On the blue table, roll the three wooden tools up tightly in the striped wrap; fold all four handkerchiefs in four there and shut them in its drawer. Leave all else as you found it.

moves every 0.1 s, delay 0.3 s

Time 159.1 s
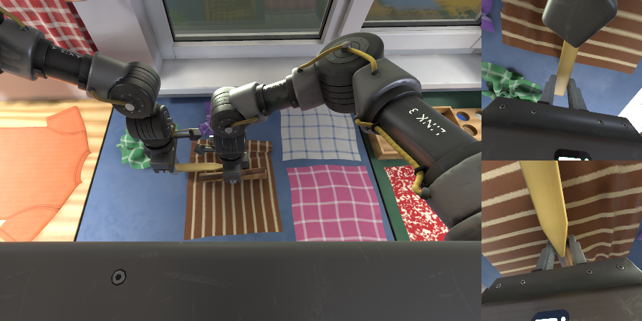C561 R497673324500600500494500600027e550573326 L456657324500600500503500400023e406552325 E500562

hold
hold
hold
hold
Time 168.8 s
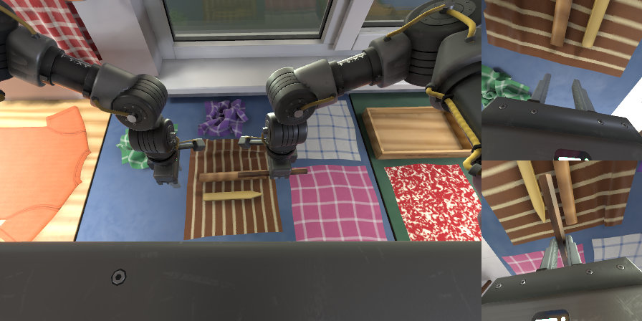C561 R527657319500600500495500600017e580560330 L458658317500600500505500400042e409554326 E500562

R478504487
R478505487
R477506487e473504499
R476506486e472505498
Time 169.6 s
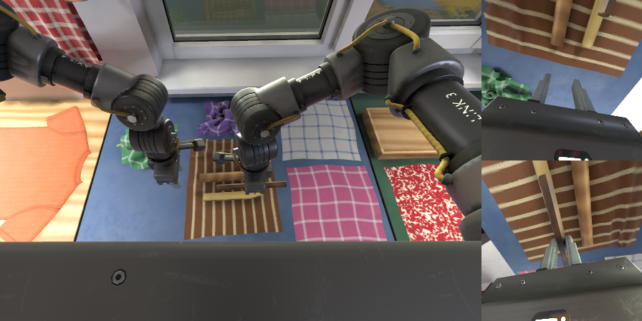C561 R510661310500600500495500600017e563565329 L458658317500600500505500400042e409554326 E500562

R486507492
R487508493
R488510493
R489510493
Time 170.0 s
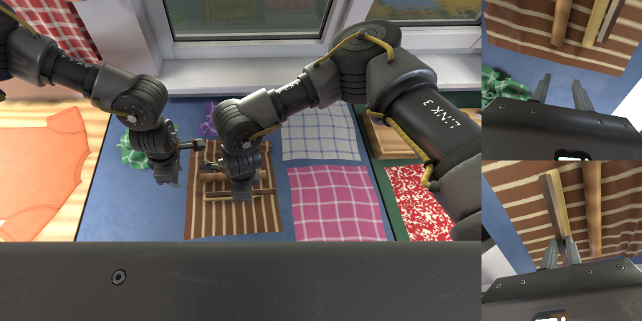C561 R503663306500600500495500600017e554568328 L458658317500600500505500400042e409554326 E500562

R492510495
R494509496
R497508499
R499506500
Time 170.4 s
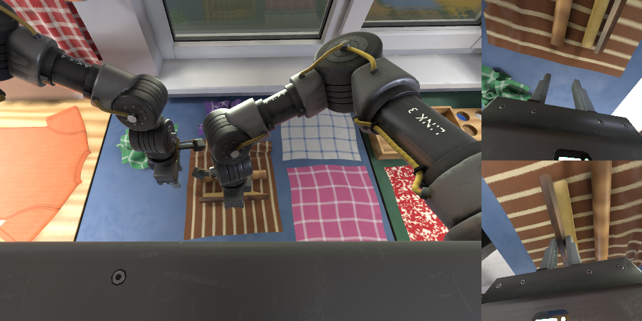C561 R498667303500600500495500600017e549572326 L458658317500600500505500400042e409554326 E500562

R500505500
R500505500
R500504500
R500503500500500500511
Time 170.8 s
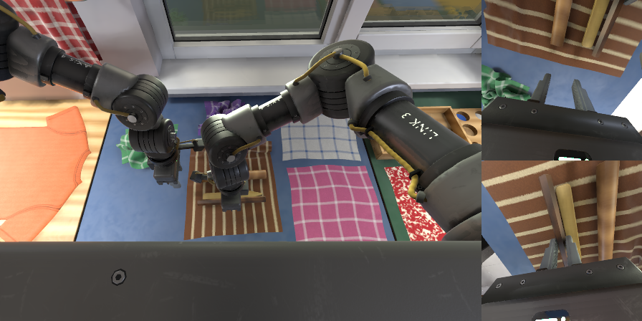C561 R497670303500600500495500600017e547575325 L458658317500600500505500400042e409554326 E500562

hold
hold
hold
hold
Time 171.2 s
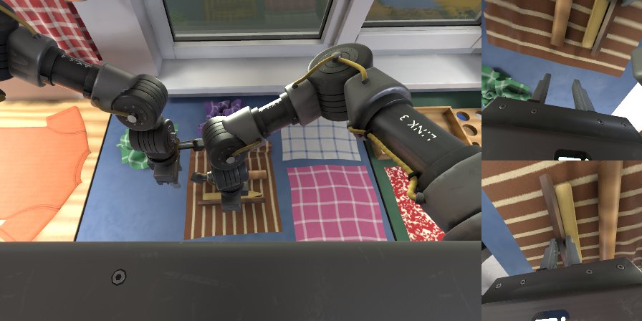C561 R497672303500600500495500600017e547576325 L458658317500600500505500400042e409554326 E500562

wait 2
R501497500
R501493500
R501489500
R502486499500500500503
R503485499
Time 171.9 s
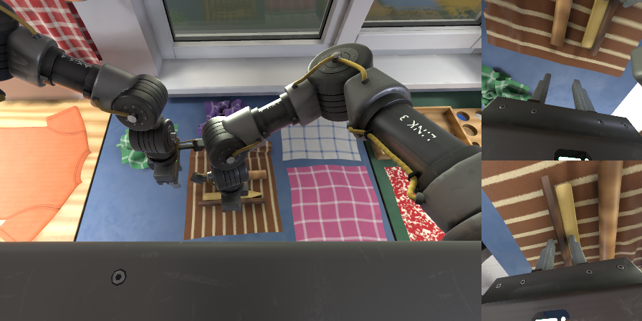C561 R497672303500600500495500600028e547576325 L458658317500600500505500400042e409554326 E500562

R503486499
R507488499
R512491498e508490504
R520492496e514490505
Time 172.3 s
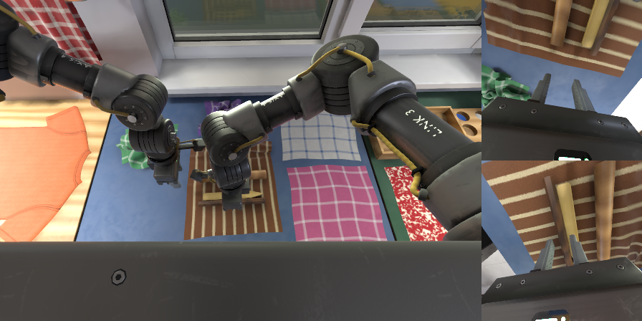C561 R498666303500600500495500600031e548572326 L458658317500600500505500400042e409554326 E500562

R526493494e515487505
R531493492e518483506
R533493492e521483506
R533494492e524492504
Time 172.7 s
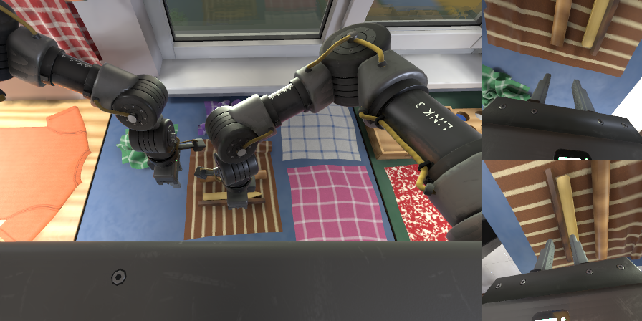C561 R502662302500600500495500600031e551569327 L459658317500600500505500400042e409554326 E500562

R532495492e525496503
R526495494500499500500e521499501
R520496495e515496501
R511498497e508498500
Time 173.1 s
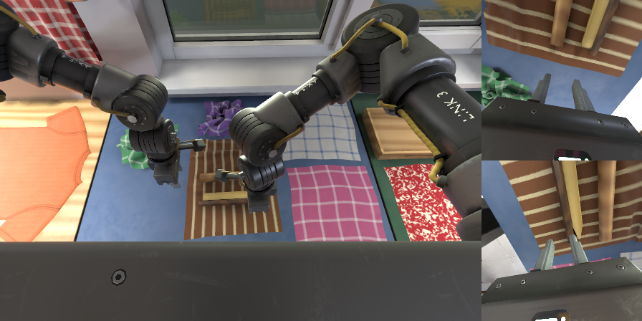C561 R515660299500600500495500600031e560563330 L458658317500600500505500400042e409554326 E500562

Re503500500
hold
hold
hold
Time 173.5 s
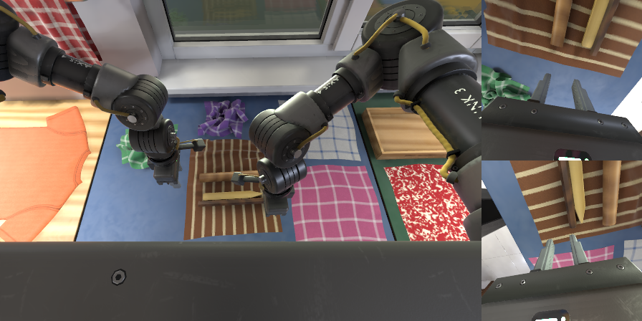C561 R523658297499600500494500600031e566562330 L458658317500600500505500400042e409554326 E500562

L509500502
L519501504
L527502506
L531503507
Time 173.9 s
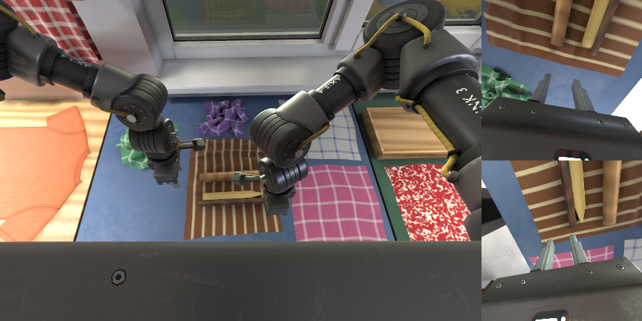C561 R523658297500600500494500600031e567562330 L458658317500600500505500400042e409554326 E500562

L533503508
L534503508500499500500e535502506
L535502508
L535502508
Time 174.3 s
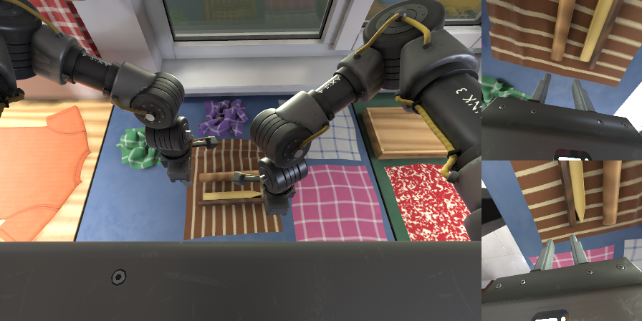C561 R523658297500600500494500600031e566562330 L468659319500600500505500400042e418555328 E500562

L533503507
L530504506
L526505505
L522506503
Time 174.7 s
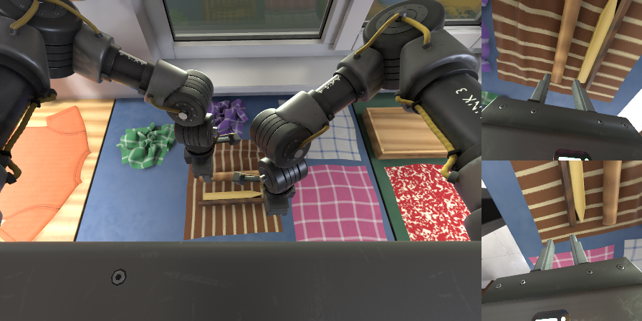C561 R523658297500600500494500600031e567562330 L481660322500600500506500400042e431557330 E500562

L518508502
L515510501
L511513501
L507514501
